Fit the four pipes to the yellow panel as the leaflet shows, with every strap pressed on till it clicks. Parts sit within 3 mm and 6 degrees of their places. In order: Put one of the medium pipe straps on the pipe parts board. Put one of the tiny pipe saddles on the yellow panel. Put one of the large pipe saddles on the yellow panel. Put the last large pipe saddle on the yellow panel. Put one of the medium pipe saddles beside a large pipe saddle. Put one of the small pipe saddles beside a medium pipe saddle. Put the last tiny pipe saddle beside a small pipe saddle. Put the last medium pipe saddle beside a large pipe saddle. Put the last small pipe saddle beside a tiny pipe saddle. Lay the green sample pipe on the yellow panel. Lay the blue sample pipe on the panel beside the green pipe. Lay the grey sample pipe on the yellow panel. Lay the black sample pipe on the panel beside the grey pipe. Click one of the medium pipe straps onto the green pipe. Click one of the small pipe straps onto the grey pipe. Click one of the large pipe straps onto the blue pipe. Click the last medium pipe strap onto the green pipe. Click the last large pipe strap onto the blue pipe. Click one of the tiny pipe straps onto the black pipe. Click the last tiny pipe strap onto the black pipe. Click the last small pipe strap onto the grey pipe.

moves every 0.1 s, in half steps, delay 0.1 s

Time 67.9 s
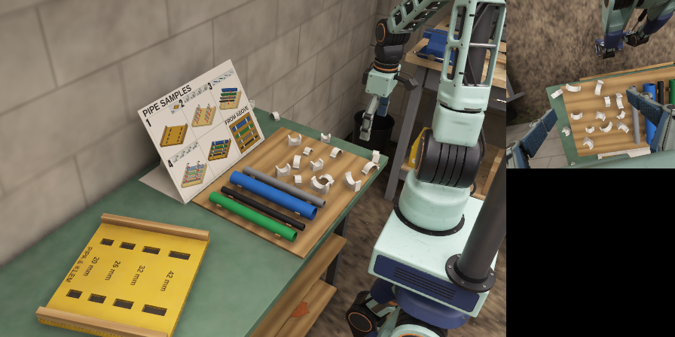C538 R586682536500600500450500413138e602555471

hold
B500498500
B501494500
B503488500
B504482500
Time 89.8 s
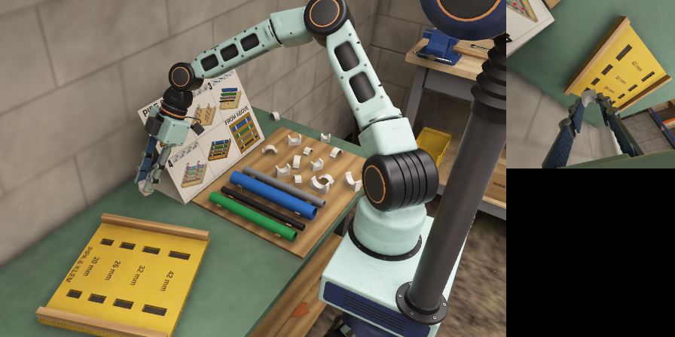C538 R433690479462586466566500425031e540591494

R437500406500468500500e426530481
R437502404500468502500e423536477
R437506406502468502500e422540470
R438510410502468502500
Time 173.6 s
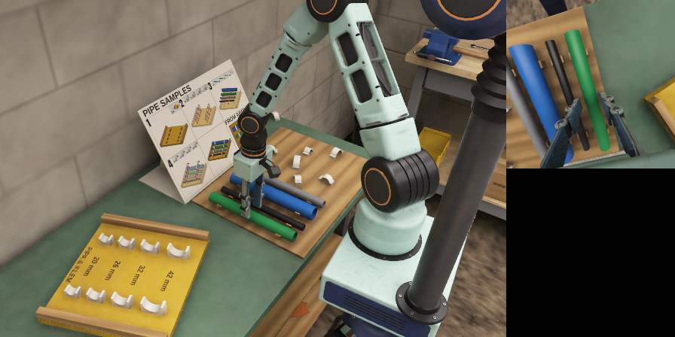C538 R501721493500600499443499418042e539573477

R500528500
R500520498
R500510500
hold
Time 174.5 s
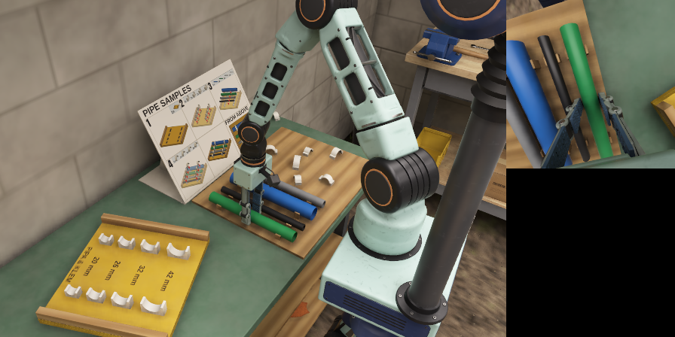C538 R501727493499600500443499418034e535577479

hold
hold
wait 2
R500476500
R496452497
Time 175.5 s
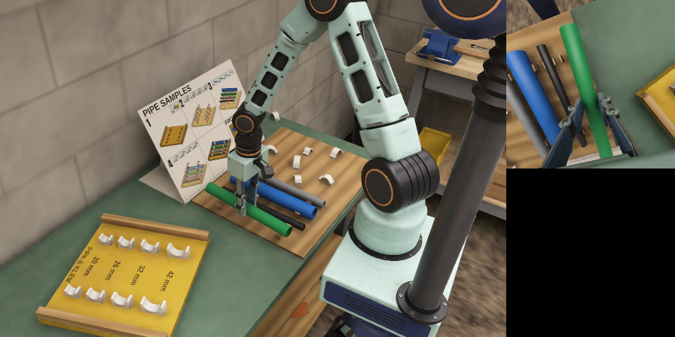C538 R496716489499600500436499423030e537570472

R425490442500536500500
R423492442500538500500
R423496442500536502500
R422498444500536502500e455514468
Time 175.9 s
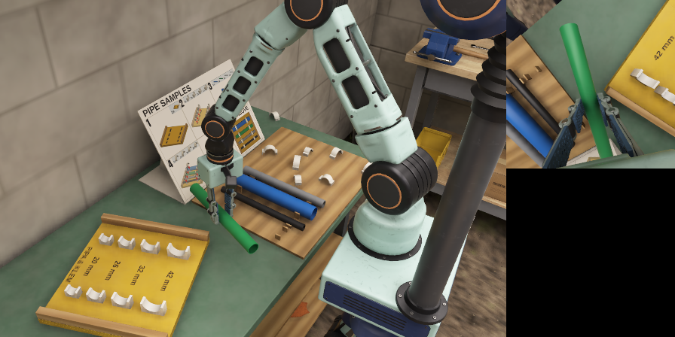C538 R480713476500600500417500444030e526570462

R423498442500538502500e455516468
R421500442500538500500
R421500442500538500500
R423500442500536502500
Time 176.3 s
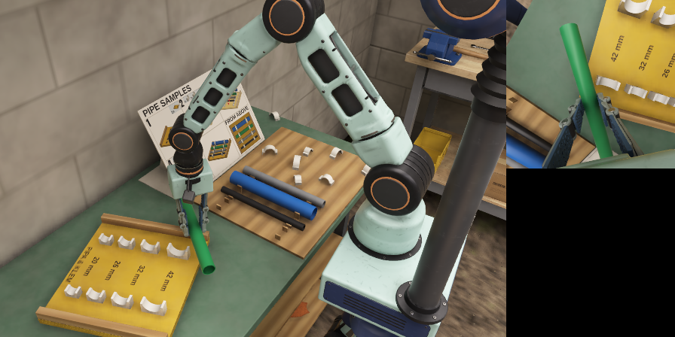C538 R463713463500600500405500470030e516573454

R423500442500536502500
R423502442500538502500
R425506442500538502500
R430508447500534502500
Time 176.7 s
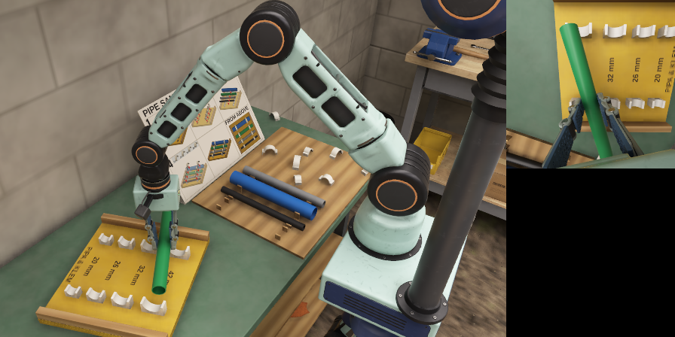C538 R446713450500600499400500498030e506579445

R441510455500528502500
R457512466500520502500
R476508484
R493502495500502502500
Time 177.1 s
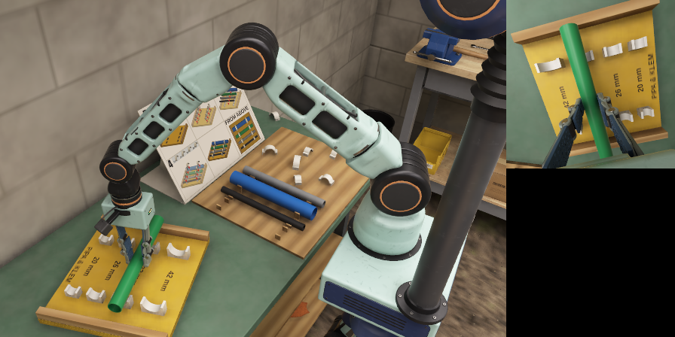C538 R434716440500600499402500520030e498586437

hold
R500498500500500500500
hold
hold
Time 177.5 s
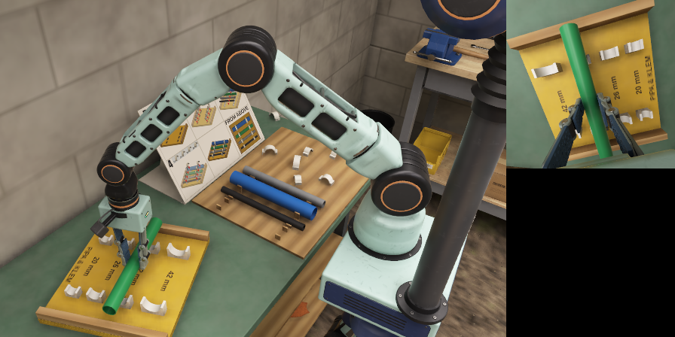C538 R433716439499600499402500521030e498586437

R502510502
R502520502
R500524500
R500522500
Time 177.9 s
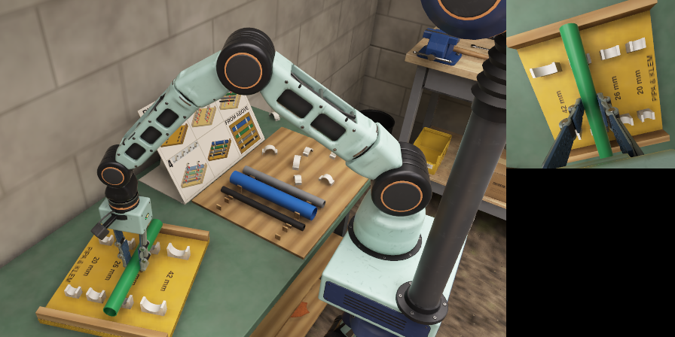C538 R433718440500600499402500521030e497588437

R500516500
R498512500
hold
R500502500
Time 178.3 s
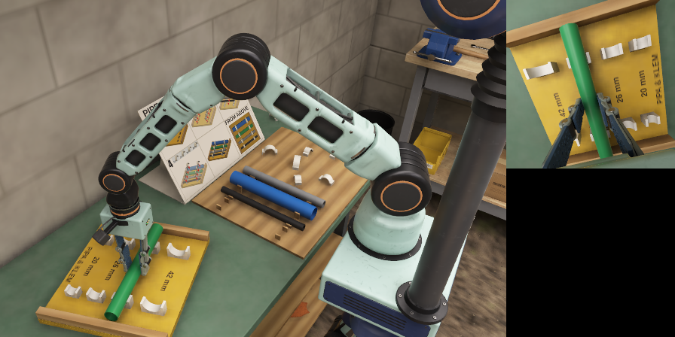C538 R433722439500600499402500521030e495590437

hold
hold
R500502500500500498515
R500502500500500498508
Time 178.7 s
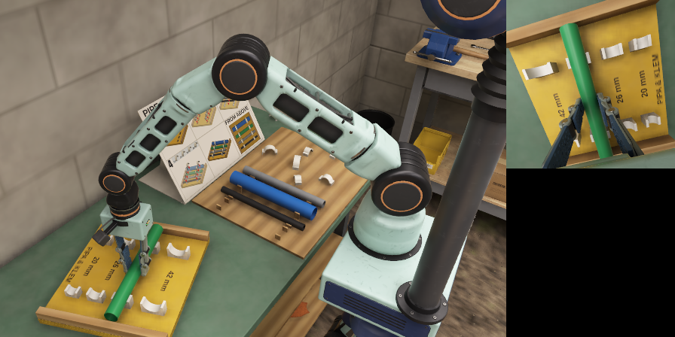C538 R433722439500600499402500521030e495590437

hold
hold
R500488500
R500468500
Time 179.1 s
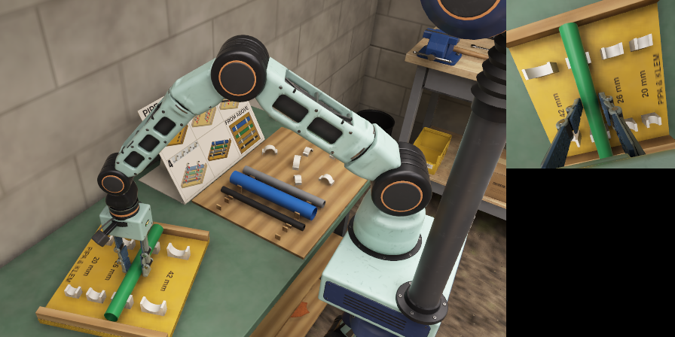C538 R433722439501600499402501521039e495591437

R512452510500496502500e526466513
R535450530500488500500e540454525
R556458550500478500500e547452534
R569472561500472500500e550456539
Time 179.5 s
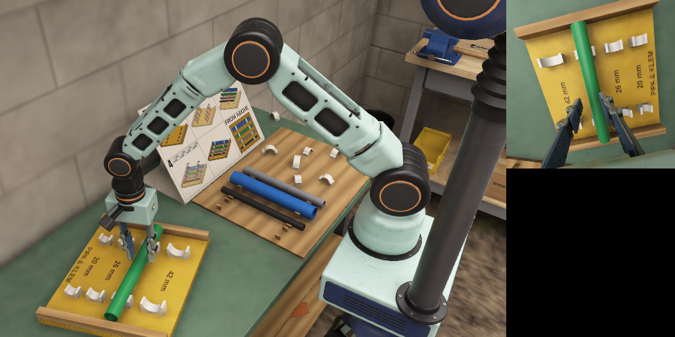C538 R438713444500600500401500515039e500584439

R576484566500470498513e549464543
R580490568500468498500
R578494568500468498500
R578496566500470498500
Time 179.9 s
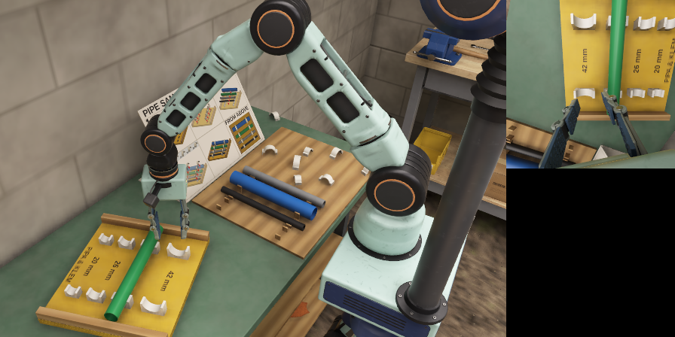C538 R454709459499600500400499491052e512575448

R578498566498470498500
R578498568498470498500
R580500568500468498500
R580500568500468500500
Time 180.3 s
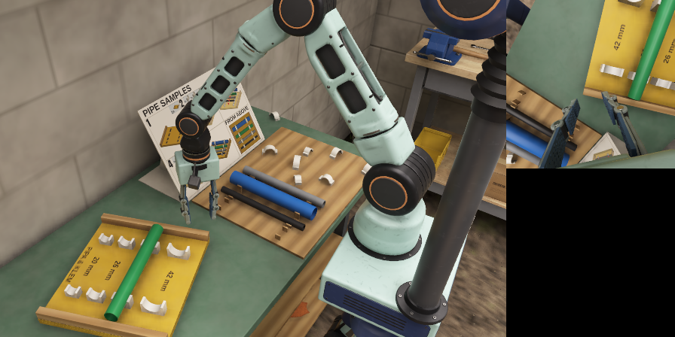C538 R471709474500600500405500468052e522570457

R578500568500468500500
R579500570500470498500
R578502568500470498500
R580504568500468498500e556498540
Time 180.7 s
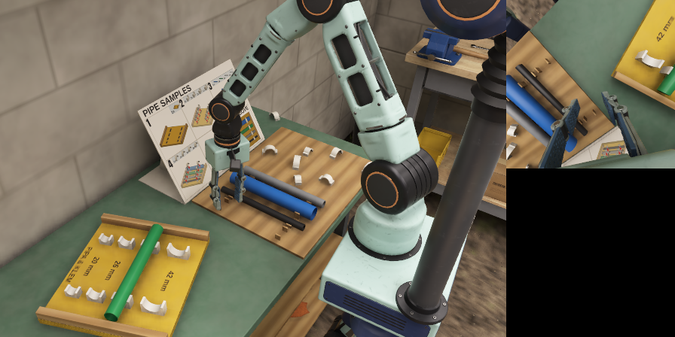C538 R488709489499600500415499447052e533568465

R580506568500468500500
R580506567500468500500
R576510564500470500500
R569514559500472498500
